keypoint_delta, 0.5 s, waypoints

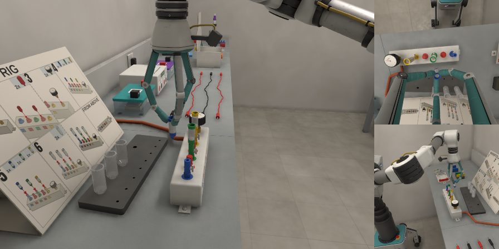R -29 237 553, -1 100 1, -67 0 -74, 10, tips 0 -10 198, 10 6 199, -11 6 199. Camera 393, 0 41 91, 100 -1 0

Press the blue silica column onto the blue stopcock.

R532506431494500491508500506t500510497i485492494m516491493
